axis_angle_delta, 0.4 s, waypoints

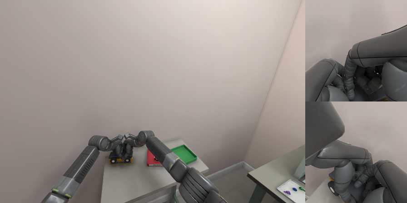R 648 111 879, -21 48 -85, 92 39 -1, 29, tips 15 16 124, 15 77 125, 6 44 74, -10 40 66, -21 39 59. L 675 116 858, -4 -36 -93, -100 4 2, 25, tips 15 -19 125, 15 -74 125, 6 -45 62, -10 -43 56, -22 -41 51. Base. Camera 125 -10 1392, 95 -12 -30, -12 -99 1

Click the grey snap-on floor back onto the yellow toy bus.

right position: -0.1 -0.1 -2.8; rotation: 0.86 -0.40 -0.31 0.1; gripper: 2.9; index: 0.0 0.0 0.0; middle: 0.0 0.0 0.0; ring: 0.0 0.0 0.0; little: 0.0 0.0 0.0
left position: -0.1 -0.1 -0.4; rotation: 0.43 0.90 -0.09 0.3; gripper: 1.0; thumb: 0.1 -1.3 -0.2; index: 0.2 1.3 -0.1; middle: 0.0 0.0 0.0; ring: 0.0 0.0 0.0; little: 0.1 0.1 0.0
base: 0.0 0.0 0.0
